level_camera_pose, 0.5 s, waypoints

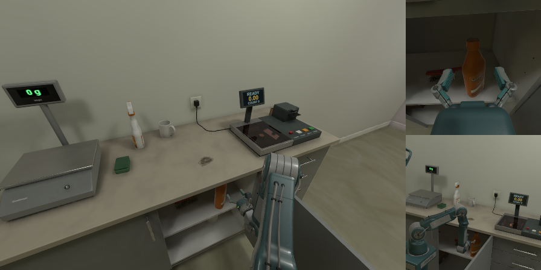R 165 727 562, -39 3 92, 92 0 39, 70. Camera 1504, 0 54 84, 100 0 0
R541682391461503592592500539070

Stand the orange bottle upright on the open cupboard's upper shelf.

done
